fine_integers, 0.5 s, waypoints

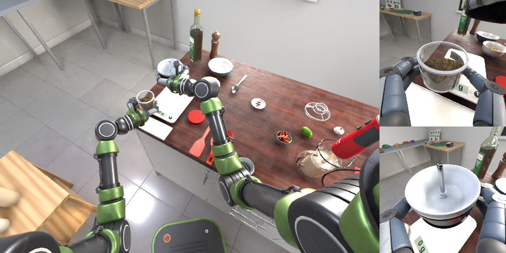R 727 -19 196, 93 19 -31, 20 -98 1, 98, tips 0 -57 145, 12 59 146, -12 58 146. L 658 103 104, 91 -30 -29, -31 -95 0, 68, tips 0 42 145, 12 -43 146, -12 -44 147. Base. Head -9 56. Camera 108 -9 696, 55 -8 -83, -15 -99 0
72667,-1926,19606,-24405,-2638,-17767,9827,0,-5691,14528,1151,5896,14605,-1152,5795,14616,65781,10274,10374,23475,-3723,17495,6790,0,4167,14470,1151,-4317,14644,-1152,-4350,14658,0,0,0,-1486,9787

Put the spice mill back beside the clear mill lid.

72735,-2012,19601,-24393,-2636,-17764,8328,0,-2668,14495,1151,3217,14693,-1151,3220,14617,65849,10206,10351,23491,-3715,17496,5302,0,1462,13891,1151,-1920,14324,-1152,-2047,14357,-45,-15,-5,-1485,9790
